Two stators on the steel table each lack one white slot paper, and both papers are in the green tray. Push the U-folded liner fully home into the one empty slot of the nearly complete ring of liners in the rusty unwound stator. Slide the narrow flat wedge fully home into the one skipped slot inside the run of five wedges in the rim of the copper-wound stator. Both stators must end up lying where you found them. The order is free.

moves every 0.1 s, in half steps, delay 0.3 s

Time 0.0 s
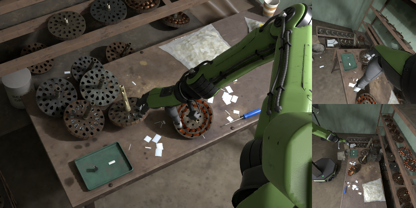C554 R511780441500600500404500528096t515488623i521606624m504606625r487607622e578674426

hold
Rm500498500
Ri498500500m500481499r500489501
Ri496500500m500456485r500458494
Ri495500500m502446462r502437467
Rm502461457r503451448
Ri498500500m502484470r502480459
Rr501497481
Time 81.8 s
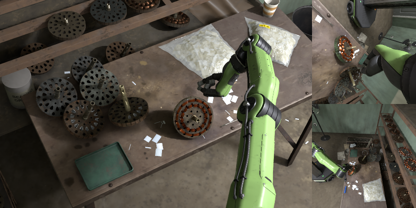C554 R546805491419550532495548412000t515541624i516555625m506544571r490540563e574753427

R500508500e500512500
R500524500e500526500
R500542500e500540500
R500552500e503546500
R500556500e503548500
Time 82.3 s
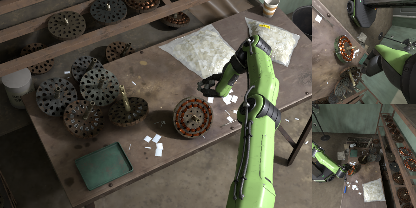C554 R546807491419550532495548412000t515541624i516555625m506544571r490540563e574754427

R500550500e501546499
R500544500e500546500
R500542500e500544500
R499534499e497542500
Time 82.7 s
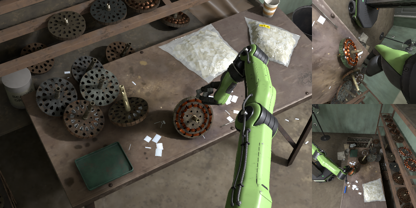C554 R546818491419550532495548412000t515541624i516555625m506544571r490540563e575763427

R500518500e497526500
hold
hold
hold
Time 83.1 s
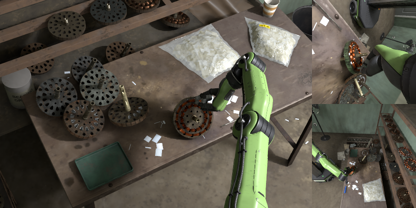C554 R546826491419550532495547412000t515541624i516555625m506544571r490540563e575773427

hold
hold
hold
hold
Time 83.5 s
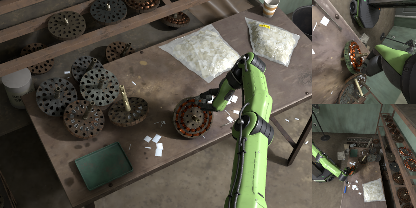C554 R546825491419550532495548412000t515541624i516555625m506544571r490540563e574774427

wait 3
R500498500503498500500
R501498501506494497500
R501498501508492497500
R500500503508492497500
R500500503508494497500
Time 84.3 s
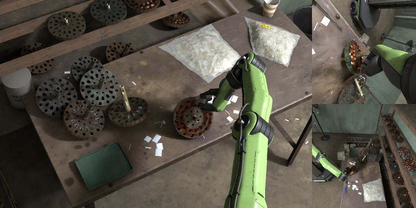C554 R546825491419550531496549413000t515541624i516555625m506544571r490540563e574774427

R502502504508494497500
R499502504
R499504504504498498500
R497504503
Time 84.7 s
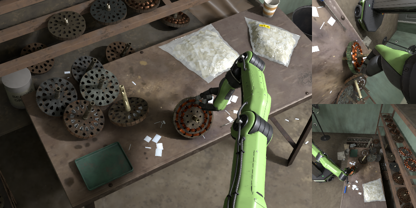C554 R546826491419550530502554416000t515541624i516555625m506544571r490540563e574773428

R500502503501500499500
hold
R500500500
hold
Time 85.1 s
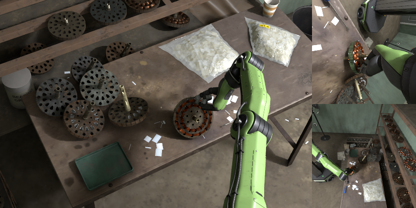C554 R546826492419550530503556417000t515541624i516555625m506544571r490540563e573773428

hold
R500500500
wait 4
R499500501501500501500
R500500503501502501500
R500502503
R499502501
R497502503503500500500
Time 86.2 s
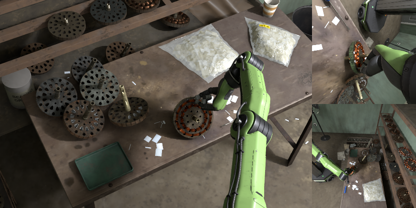C554 R546827493419549531503557418000t515541624i516555625m506544571r490540563e573773428

R497502503
hold
hold
hold
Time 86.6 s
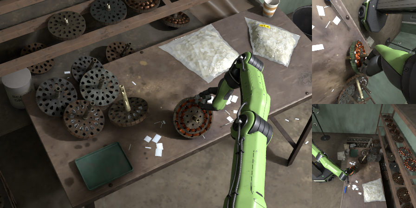C554 R546827493419549532502558418000t515541624i516555625m506544571r490540563e573773428

R500502500
R500502500500502500500
R500504500
R499502501
R499502501501500499500
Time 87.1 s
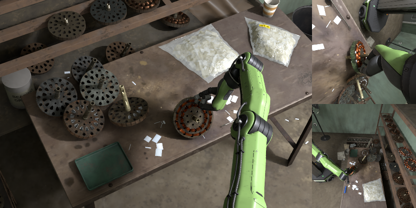C554 R546828493419549532502558419000t515541624i516555625m506544571r490540563e573773428

R499502501
hold
hold
hold
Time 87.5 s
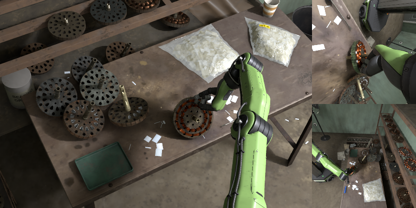C554 R546828494419549533502558419000t515541624i516555625m506544571r490540563e574773428

hold
hold
R499502501
hold
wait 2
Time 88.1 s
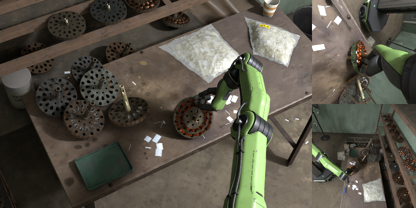C554 R546828494419549533502558419000t515541624i516555625m506544571r490540563e573773428

hold
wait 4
R500496500t501501500i500499500
R500492500t500501500i500499500
R501488499t500499500i500501500
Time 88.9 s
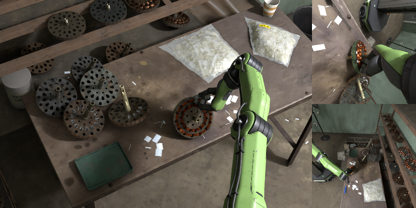C554 R545828494420549534502558419000t515541624i516555625m506544571r490540563e573773428

R503486497499498501500t500497500i500503500
R503486494t500495500i500504500
R504488496497498500500
R504492498
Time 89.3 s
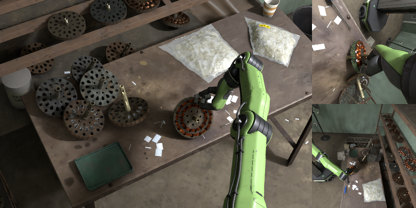C554 R546827494419549533502558419000t515540624i516557626m506544571r490540563e573773428

R503494503500502500500t500497500m500500501r500500501
R502494504503502500500i499501500m500500502r500500502
R502494507503502500500m500500502r500500503
Rm500500502
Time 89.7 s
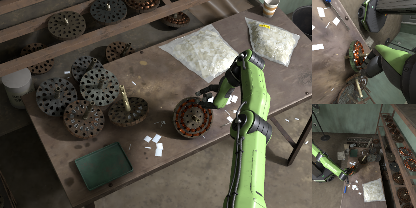C554 R547825493419549532503557418001t515536624i516560626m506544571r490540563e573773428

Rt500499501m500500502
R499500501
Rt500499500
R500500500500500500500
hold
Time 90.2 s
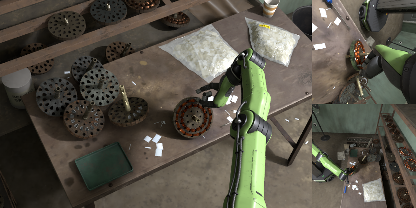C554 R547824495420549534502558419004t515533625i515560626m506544574r490540566e573773428

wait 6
R501500501
R500500503501502499500
R502502504
R500502503503502500500
R500502503
R499504504
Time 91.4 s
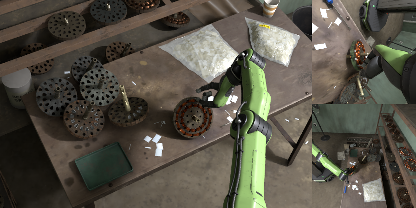C554 R547824495420549534501559419005t515533624i515560626m506544574r490540566e573773428

R499504504503502500500
R499504504
R499504504501502499500
R497504506501502499500i500500499
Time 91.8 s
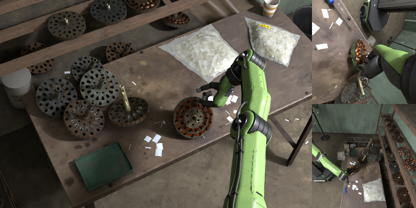C554 R547825496420549536500560420005t515533624i515561626m506544574r490540566e573773428

R497504506
R499504504503500500500e500500500
R499504504
hold
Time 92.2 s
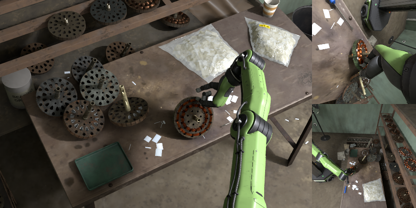C554 R547825497421549537500561421005t515533624i515561625m506544574r490540566e573773428

Ri500501501
hold
Ri499503501
Ri499504501
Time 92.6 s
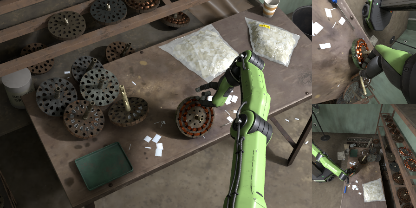C554 R547826497421548538500562421004t515533624i516559624m506544574r490540566e573773428

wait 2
Ri499505501
hold
R499502501
R497502500i499506502
R496502499
R493502499i499506502
R491502497i499507501
R490502499497500500500e499496499
R491502497i499507501e496506502
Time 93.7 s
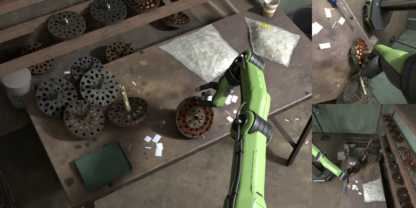C554 R546826497421548538500562421004t515533624i516559625m506544574r490540566e573773428

R493502499497498500500
R490500499i499508502
R493502499i499508502
R494502500
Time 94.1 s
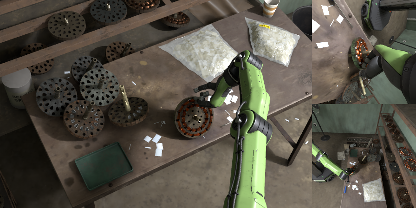C554 R545826497421548537500561421004t515533624i516559625m506544574r490540566e573773428

hold
R497504500
Ri499507501
hold
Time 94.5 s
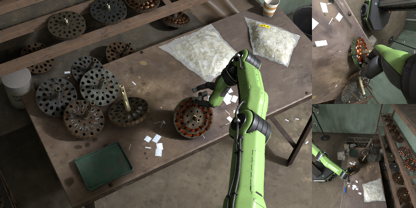C554 R544825496421549536500560420005t515533624i515560626m506544574r490540566e572772428

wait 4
Ri499508501
Rt500497500i499510501
R499502499500498500500t500489500i499520500
R501498496497498500500t500481500i499532499
R503496491496496502500t500483500i500535498
R505494489497494500500t500490500i500513499
R507492484496490499500i500494501
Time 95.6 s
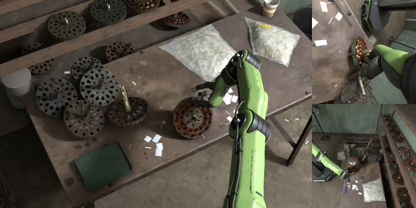C554 R543825496420548536501560420009t515529624i515562625m506544574r490540566e572772428

R508494483497488497500i500488502
R507500484497488497500
R507504484498488496500
R507506487500490497500
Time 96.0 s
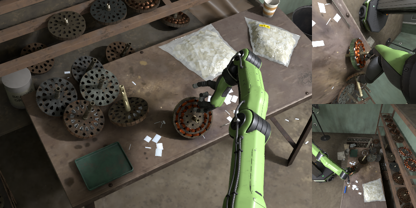C554 R544824494419549531504558419039t515513624i515590624m506544574r490540566e572772428

R505506491500492497500
R503504494
R500500497500498500500
hold
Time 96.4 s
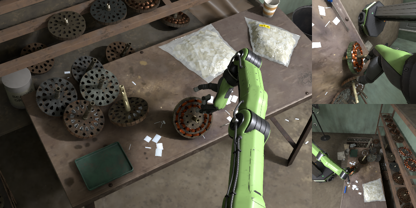C554 R546825491418552524512557419035t515512624i515582626m506544574r490540566e572772428

hold
hold
hold
hold
hold
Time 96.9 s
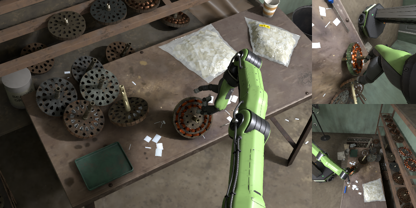C554 R546825490418552522514557419035t515512624i515582626m506544574r490540566e572772428

hold
R501504499501496499500
R506510497506492497500
R508514494506488497500
R510516493507486496500
R508516491506486494500
R505516491503488494500
R501514490500492494500
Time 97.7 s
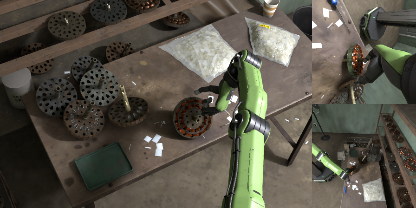C554 R547827489417552520519559421035t515512624i515581626m506544574r490540566e572772428

R500512492498496496500
R500508494499498499500
R500502497
hold
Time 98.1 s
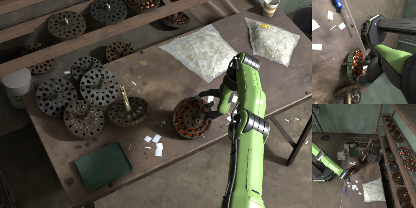C554 R548831487418555514528560425035t515512624i515582626m506544574r490540566e571772428

hold
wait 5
R499500499496506502500
R496500499493512504500
R496500499493512504500
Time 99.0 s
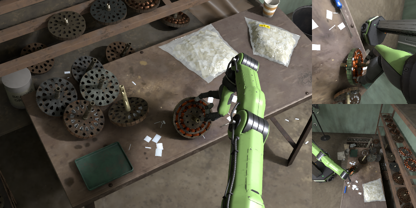C554 R548832486418556513529559425035t515512624i515581626m506544574r490540566e571772428

R497500500496508504500
R497502503500504503500
R497504503503502503500
R497506503
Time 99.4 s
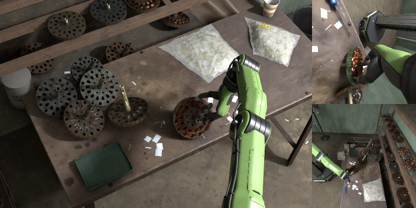C554 R548832486418554516522557421035t515512624i515582626m506544574r490540566e572773428

R499506504504500501500
R499504504
R499504504503500500500t501500500
Rt502500500
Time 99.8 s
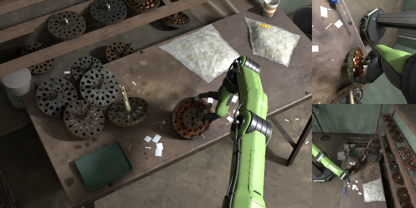C554 R547833487417553518520558421035t514512624i515582626m506544574r490540566e573773428

hold
Rt503500500
hold
hold
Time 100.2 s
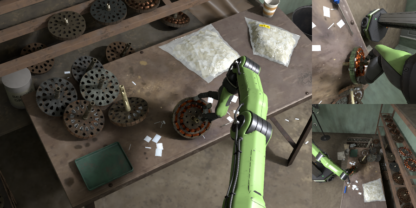C554 R547833488417552519520560422035t513512624i515582626m506544574r490540566e573773428

Rt503501501
hold
hold
Rt502502500
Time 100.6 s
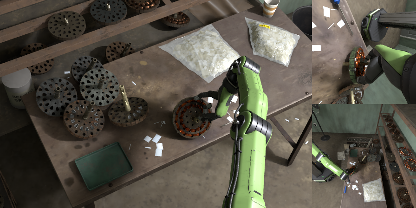C554 R547833488417552519520560422036t514511624i515582626m506544574r490540566e573773428

hold
hold
Rt500503500
Rt500503499
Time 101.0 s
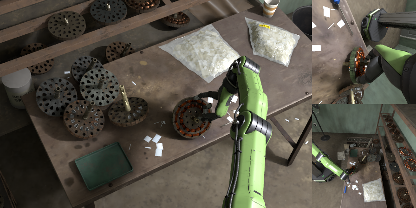C554 R547833488417552519520560422037t516511625i515582626m506544574r490540566e573773428

R500496500
R501492499t500504499
R501490496497498497500
R501490493494498497500
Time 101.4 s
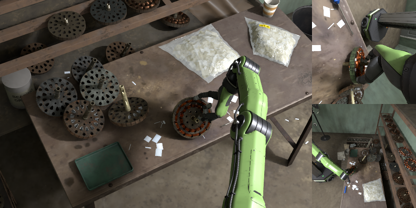C554 R547833488417552519520560422036t516511624i515582626m506544574r490540566e573773428

R501494490494498497500t499500501
R500500492496498499500t499498501
R498500493
hold
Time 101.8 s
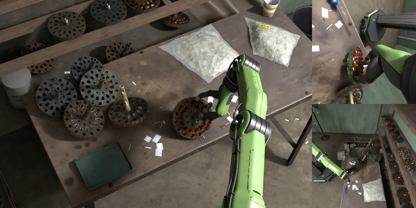C554 R547831487417554517521558421033t516515624i515582626m506544574r490540566e572773428

R499500499499500499500
hold
hold
hold
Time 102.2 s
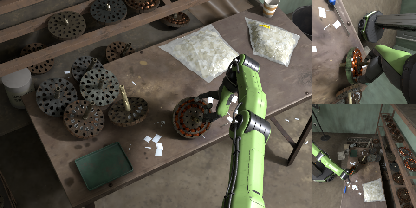C554 R547832486418554515522556420035t515513625i515582626m506544574r490540566e572773428

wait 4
R500500500501500501500
R500502503
R500504503503502503500
R499504504
R499504504503500500500
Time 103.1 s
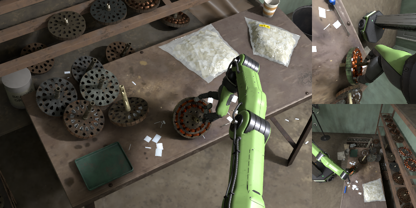C554 R547832486418555515522556420035t515513625i515582626m506544574r490540566e572773428

R499502504503500500500
R499502501
hold
hold
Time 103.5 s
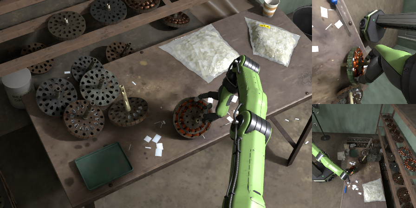C554 R547833487417554517521558421035t514513625i515582626m506544574r490540566e573773428

hold
R500502500t502499500
R499502501501502501500
R499504501
R499504501
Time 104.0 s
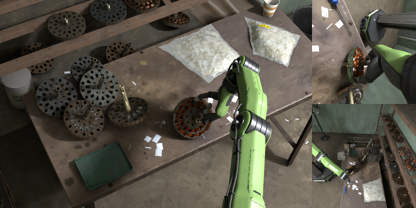C554 R547833487417553517521558422035t514513625i515582626m506544574r490540566e573773428

Rt503499500i500499500
R499502501
R499502501500500500500t504499500
Ri500498500
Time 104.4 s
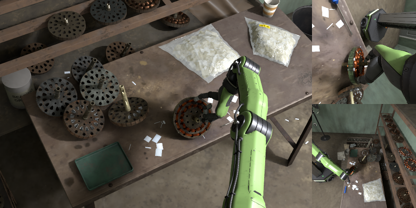C554 R547833487417553519520559422036t513512624i515582626m506544574r490540566e573773428

hold
Rt505499500i500498499
R499502501499502501500
R497504503500502503500
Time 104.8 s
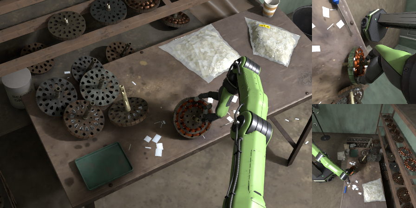C554 R547833487417552519520560422036t514512624i515582626m506544574r490540566e573773428

R497504503501502501500i500497500
R496504504t505500500
hold
Ri500496500
hold
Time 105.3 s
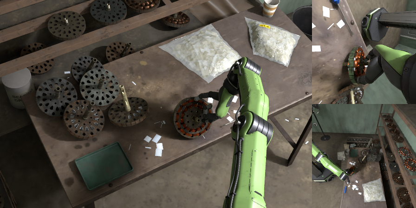C554 R547834488416551520519560423036t514512624i515583625m506544574r490540566e574774428

Rt506499501i500495501
hold
R496504502499502501500i500494500
R496506502
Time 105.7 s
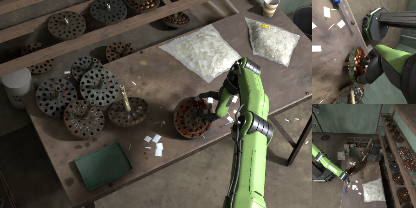C554 R547834488417551520518561423036t514513624i515583625m506544574r490540566e574774428

R496506504501502501500
hold
hold
R496504502
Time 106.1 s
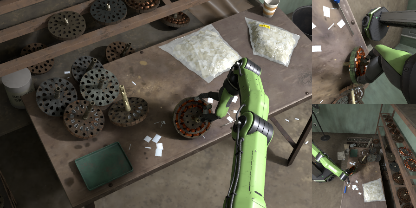C554 R547834488416551521518561423035t515512624i515581626m506544574r490540566e574774427

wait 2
R496500499497500497500t507499501i500497500
R498496496496498496500
R498492493493496496500
R500490492493498496500t506499500i500499500
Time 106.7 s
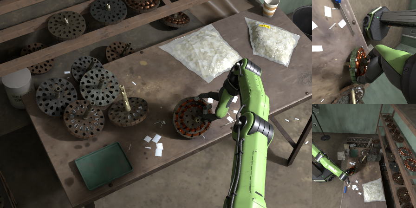C554 R547834488416550522517562423035t514512624i515580625m506544574r490540566e574774427

R501488490491498497500i500501500
R501488490491498497500t502500499
R500492492t499501499i500502499
Rt495501500i499502500
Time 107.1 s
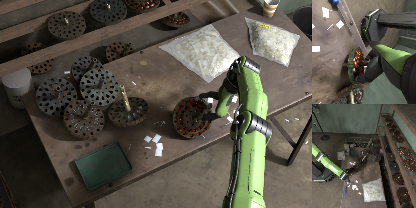C554 R548833487417553518520558421035t519511625i515578626m506544574r490540566e573773428

hold
Ri500502500
Rt498500500i500501500
hold
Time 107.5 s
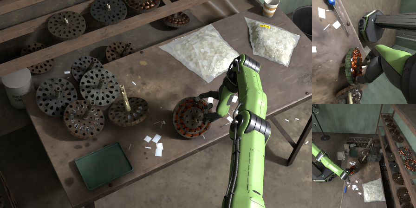C554 R548832486418554516522556420035t517512625i515580625m506544574r490540566e572773428

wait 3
R500504503501500501500
R497506506504502501500e503502500
R496508507506502503500
R497506506507500501500
R499508504506500503500
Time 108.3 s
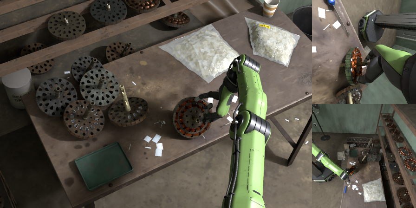C554 R548832486417554516521556420036t515512625i515582625m506544574r490540566e572774428

R499508507504502501500
R499508507504502501500
R499506504
R497506503503500500500t503500500
